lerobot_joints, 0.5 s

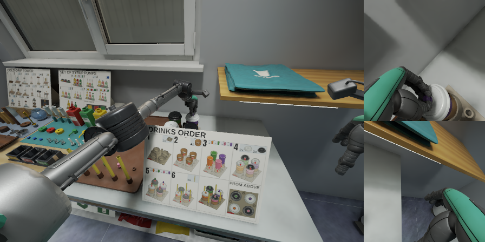R joints 55 67 -30 133 55 -108 70, 424 -285 295, 0 0 -100, 89 -46 0, 96, tips 15 -12 123, 21 106 124, 4 106 125, -13 107 122, -28 104 102. L joints 83 7 -63 23 58 -53 8, 745 143 144, -1 0 -100, -99 14 1, 4, tips 15 -36 124, 23 -55 125, 6 -55 124, -10 -43 56, -22 -42 51. Torso joints 283. Base. Camera 121 23 553, 77 23 -59, 27 -96 -2
{"right_j1.pos": 55.1, "right_j2.pos": 67.4, "right_j3.pos": -29.9, "right_j4.pos": 132.6, "right_j5.pos": 55.3, "right_j6.pos": -108.1, "right_j7.pos": 70.3, "right_grip.pos": 100, "right_thumb_x.pos": 15.0, "right_thumb_y.pos": -12.0, "right_thumb_z.pos": 123.1, "right_index_x.pos": 21.1, "right_index_y.pos": 105.6, "right_index_z.pos": 124.2, "right_middle_x.pos": 4.0, "right_middle_y.pos": 106.3, "right_middle_z.pos": 125.3, "right_ring_x.pos": -12.5, "right_ring_y.pos": 106.7, "right_ring_z.pos": 121.6, "right_little_x.pos": -28.1, "right_little_y.pos": 104.4, "right_little_z.pos": 102.2, "left_j1.pos": 83.3, "left_j2.pos": 6.6, "left_j3.pos": -63.2, "left_j4.pos": 23.4, "left_j5.pos": 57.6, "left_j6.pos": -53.3, "left_j7.pos": 7.9, "left_grip.pos": 4, "left_thumb_x.pos": 14.6, "left_thumb_y.pos": -36.2, "left_thumb_z.pos": 124.3, "left_index_x.pos": 23.2, "left_index_y.pos": -54.6, "left_index_z.pos": 124.9, "left_middle_x.pos": 5.9, "left_middle_y.pos": -55.3, "left_middle_z.pos": 124.0, "left_ring_x.pos": -10.1, "left_ring_y.pos": -42.9, "left_ring_z.pos": 56.0, "left_little_x.pos": -21.9, "left_little_y.pos": -41.6, "left_little_z.pos": 50.9, "t1.pos": 283.1, "forward.pos": 0.0, "left.pos": 0.0, "turn_left.pos": 0.0}

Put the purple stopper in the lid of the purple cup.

{"right_j1.pos": 55.2, "right_j2.pos": 67.3, "right_j3.pos": -29.8, "right_j4.pos": 132.6, "right_j5.pos": 55.3, "right_j6.pos": -108.2, "right_j7.pos": 70.3, "right_grip.pos": 100, "right_thumb_x.pos": 14.9, "right_thumb_y.pos": -12.0, "right_thumb_z.pos": 123.1, "right_index_x.pos": 21.1, "right_index_y.pos": 105.6, "right_index_z.pos": 124.2, "right_middle_x.pos": 3.9, "right_middle_y.pos": 106.3, "right_middle_z.pos": 125.3, "right_ring_x.pos": -12.6, "right_ring_y.pos": 106.7, "right_ring_z.pos": 121.6, "right_little_x.pos": -28.1, "right_little_y.pos": 104.3, "right_little_z.pos": 102.2, "left_j1.pos": 83.0, "left_j2.pos": 8.0, "left_j3.pos": -63.5, "left_j4.pos": 26.3, "left_j5.pos": 57.0, "left_j6.pos": -54.9, "left_j7.pos": 9.5, "left_grip.pos": 10, "left_thumb_x.pos": 14.6, "left_thumb_y.pos": -33.0, "left_thumb_z.pos": 124.5, "left_index_x.pos": 23.6, "left_index_y.pos": -58.0, "left_index_z.pos": 125.2, "left_middle_x.pos": 5.8, "left_middle_y.pos": -58.4, "left_middle_z.pos": 124.5, "left_ring_x.pos": -10.3, "left_ring_y.pos": -43.1, "left_ring_z.pos": 55.6, "left_little_x.pos": -21.5, "left_little_y.pos": -41.5, "left_little_z.pos": 50.9, "t1.pos": 282.8, "forward.pos": 0.1, "left.pos": -0.1, "turn_left.pos": 0.0}
